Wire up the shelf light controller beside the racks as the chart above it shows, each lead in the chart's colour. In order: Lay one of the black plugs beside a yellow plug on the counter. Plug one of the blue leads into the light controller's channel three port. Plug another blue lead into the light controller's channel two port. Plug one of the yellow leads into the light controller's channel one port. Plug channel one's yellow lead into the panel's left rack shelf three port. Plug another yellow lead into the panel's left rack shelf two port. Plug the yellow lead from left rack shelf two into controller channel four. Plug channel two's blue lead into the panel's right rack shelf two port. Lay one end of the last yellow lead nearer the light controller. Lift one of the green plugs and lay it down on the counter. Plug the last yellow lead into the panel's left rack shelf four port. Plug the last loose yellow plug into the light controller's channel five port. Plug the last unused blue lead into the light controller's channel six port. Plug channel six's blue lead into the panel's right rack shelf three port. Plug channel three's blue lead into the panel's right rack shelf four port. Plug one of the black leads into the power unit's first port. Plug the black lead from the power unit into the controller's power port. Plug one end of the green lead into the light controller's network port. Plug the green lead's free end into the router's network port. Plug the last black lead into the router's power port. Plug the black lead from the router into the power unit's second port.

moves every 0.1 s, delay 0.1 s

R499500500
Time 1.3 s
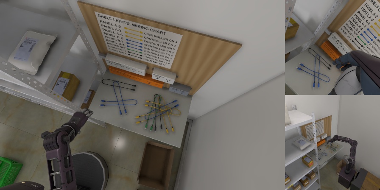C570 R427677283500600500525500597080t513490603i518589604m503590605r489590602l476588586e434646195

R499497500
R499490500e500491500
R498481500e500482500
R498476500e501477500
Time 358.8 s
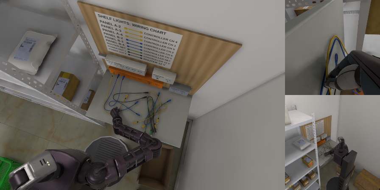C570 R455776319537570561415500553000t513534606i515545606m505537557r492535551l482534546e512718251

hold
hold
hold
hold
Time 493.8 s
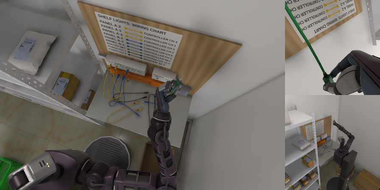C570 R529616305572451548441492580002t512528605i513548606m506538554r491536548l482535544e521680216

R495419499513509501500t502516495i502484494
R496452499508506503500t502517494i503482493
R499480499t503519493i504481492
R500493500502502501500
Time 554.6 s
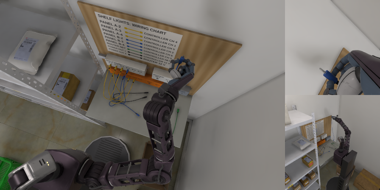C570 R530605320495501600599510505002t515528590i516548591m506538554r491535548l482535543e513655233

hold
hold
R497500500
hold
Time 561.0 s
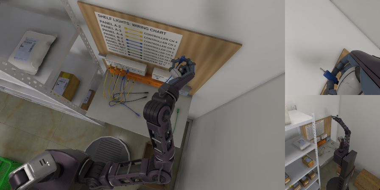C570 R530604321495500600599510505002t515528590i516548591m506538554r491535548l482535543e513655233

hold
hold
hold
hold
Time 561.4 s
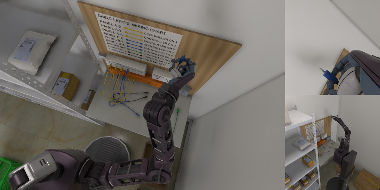C570 R530604321495500600599510505002t515528590i516548591m506538554r491535548l482535543e513655233

R497499500
R491500500500498498500
R484502499500496496500
R480504498500495495500
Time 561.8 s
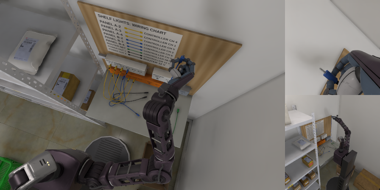C570 R529604321495500600599509505002t515528590i516548591m506538554r491535548l482535543e513655233

R480504498499495496500
R479506499499495496500
R479508500499495495500
R478510500499495495500
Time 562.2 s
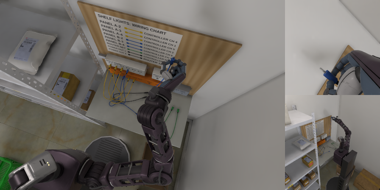C570 R521606320488501599599504512002t515528590i516548591m506538554r491535548l482535543e514657231

R479512499498494496500
R478514499498494496500
R478517499498494496500
R478519500498494496500
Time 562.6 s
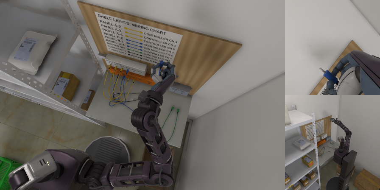C570 R513612320481504598598498519002t515528590i516548591m506538554r491535548l482535543e515659230

R478521500497494496500e504508491
R478522500497494496500e503507491
R478524501496494497500
R486530503491498500500
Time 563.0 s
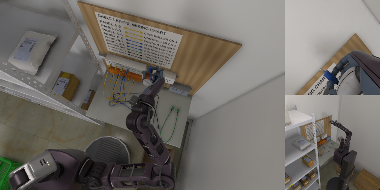C570 R504620320474508596596493527002t515528590i516548591m506538554r491535548l482535543e517662227

R493537505486502503500
R488542502483501504500
R477545497483498503500
R467543491485496501500e500497493
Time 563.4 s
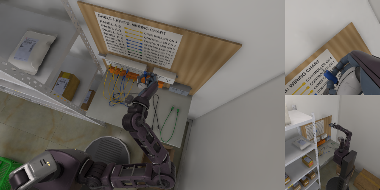C570 R500635321472523593596501528002t515528590i516548591m506538554r491535548l482535543e517664227

R460542487486495499500e496488489
R457540485485494499500e493482489
R456541486484494499500e491480494
R457542487484494500500e492482501
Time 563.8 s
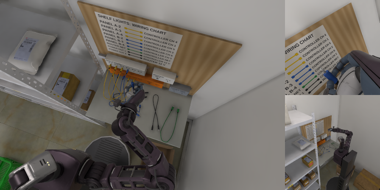C570 R485653317467540585594507533002t515528590i516548591m506538554r491535548l482535543e516661224

R458544488483495501500e491482506
R461545489482495502500e489481510
R461547489481495502500e487480515
R462547490481496501500e483476518
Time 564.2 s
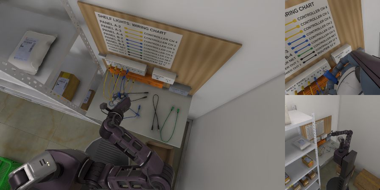C570 R469671312460557572591517537002t515528590i516548591m506538554r491535548l482535543e512653226

R462548491480496501500e480477525
R463546490479496500500e479481531
R462547488477497500500e474480535
R462547490476498499500e464477541
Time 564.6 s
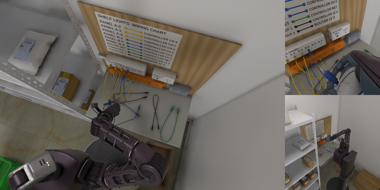C570 R454690307456573552589528536002t515528590i516548591m506538554r491535548l482535543e505644236

R462546496476500498500e459482549
R464542508477504498500e455492557
R469539520479510499500e451497555
R483532530484516502500e461505545
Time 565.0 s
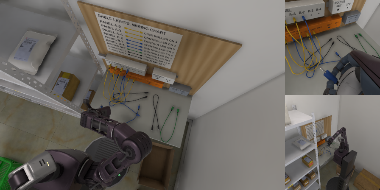C570 R440709305457587526590537524002t515528590i516548591m506538554r491535548l482535543e489637256

R497525534490521505500
R512521533495524507500
R522520531497525508500
R533522527498523506500
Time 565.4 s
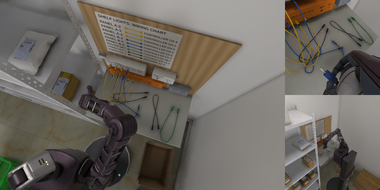C570 R437720318458588522589544493002t515528590i516548591m506538554r491535548l482535543e479641271

R541524523497521504500
R548527513496520502500
R551530503494518501500
R549535498493517500500
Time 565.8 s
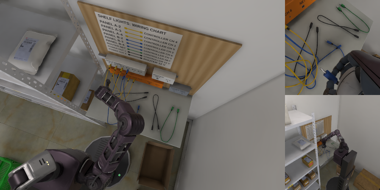C570 R453730327460587530580549465002t515528590i516548591m506538554r491535548l482535543e487651274

R546540499492516500500
R540544504493517500500
R537547507494518500500
R533550507495520500500
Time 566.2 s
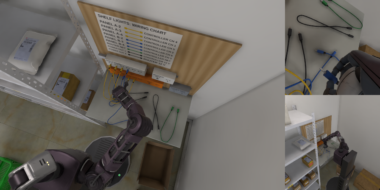C570 R472746327466589530568545443002t515528590i516548591m506538554r491535548l482535543e494662275

R530552505496521499500
R526553506498521498500e503547509
R524551508500520497500e499546509
R518540508501515497500
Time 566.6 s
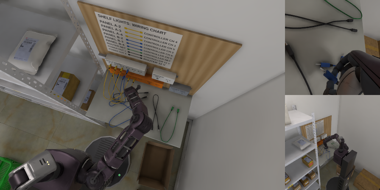C570 R485767330475591532549541423002t515528590i516548591m506538554r491535548l482535543e496680280

R512525507502509497500
R504511504
hold
hold
